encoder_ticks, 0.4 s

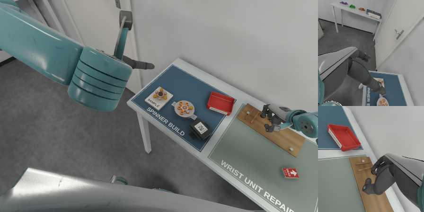R joints 17 49 -26 95 35 -51 24, 487 -364 50, 0 0 -100, 100 4 0, 17, tips 17 25 106, 17 70 108, 6 44 74. L joints 99 34 -98 144 -132 115 24, 420 143 336, 72 -36 -59, -23 -93 29, 96, tips 15 12 123, 21 -106 124, 4 -106 125. Torso joints 383. Base. Camera 114 12 626, 54 10 -83, 18 -98 0
2236,2602,1756,3124,2449,1470,2315,17,17,25,106,17,70,108,6,44,74,3178,2434,932,3686,548,3356,2323,96,15,12,123,21,-106,124,4,-106,125,383,0,0,2048

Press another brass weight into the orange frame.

2238,2646,1744,3032,2547,1560,2230,17,17,25,106,17,69,107,6,44,74,3179,2434,933,3686,550,3357,2323,96,15,12,123,21,-106,124,4,-106,125,382,0,0,2048
